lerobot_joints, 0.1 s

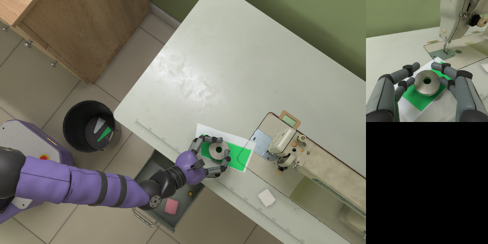R joints 69 76 2 58 101 41 -39, 510 -675 802, 84 -35 -41, -38 -92 0, 21, tips 18 -21 144, 18 16 143, -18 35 146, -18 -35 146. Torso joints 500. Camera 410 -615 1742, 10 8 -99, 59 -81 0
{"j1.pos": 68.8, "j2.pos": 75.8, "j3.pos": 1.8, "j4.pos": 57.6, "j5.pos": 101.0, "j6.pos": 40.9, "j7.pos": -39.0, "grip.pos": 17, "thumb_x.pos": 18.4, "thumb_y.pos": -21.0, "thumb_z.pos": 144.1, "index_x.pos": 18.4, "index_y.pos": 16.1, "index_z.pos": 142.8, "middle_x.pos": -18.4, "middle_y.pos": 34.6, "middle_z.pos": 146.4, "ring_x.pos": -18.4, "ring_y.pos": -34.8, "ring_z.pos": 146.3, "t1.pos": 499.7}

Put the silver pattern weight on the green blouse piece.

{"j1.pos": 68.8, "j2.pos": 76.4, "j3.pos": 2.0, "j4.pos": 57.2, "j5.pos": 101.5, "j6.pos": 40.8, "j7.pos": -39.7, "grip.pos": 17, "thumb_x.pos": 18.4, "thumb_y.pos": -21.0, "thumb_z.pos": 144.1, "index_x.pos": 18.4, "index_y.pos": 15.9, "index_z.pos": 142.8, "middle_x.pos": -18.4, "middle_y.pos": 15.6, "middle_z.pos": 142.4, "ring_x.pos": -18.4, "ring_y.pos": -15.9, "ring_z.pos": 142.3, "t1.pos": 499.8}
